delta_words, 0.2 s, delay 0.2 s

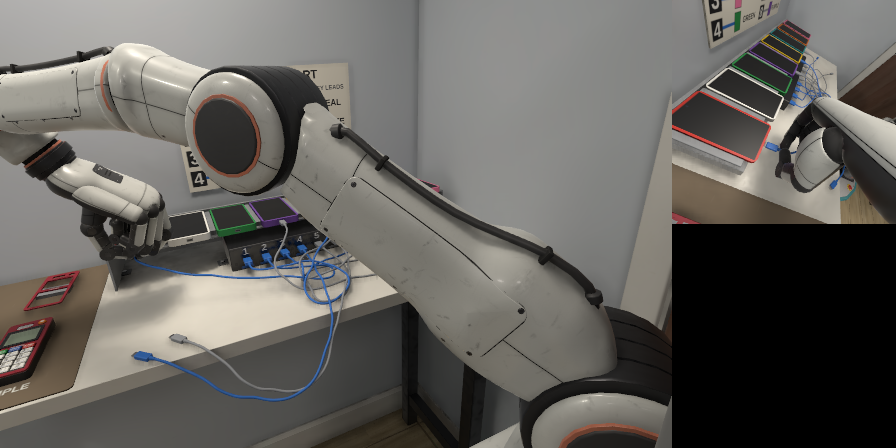R -369 267 590, -16 98 10, 93 12 34, 0, tips 22 58 155, 26 75 157, 9 64 89, -15 61 79, -32 59 72. Base. Camera 343, -2 36 93, 100 7 0

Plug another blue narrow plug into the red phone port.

R left 2 down 2 away 5 tipaway 0t505518490i504481487m500501500r500500500l501500500 B500500500
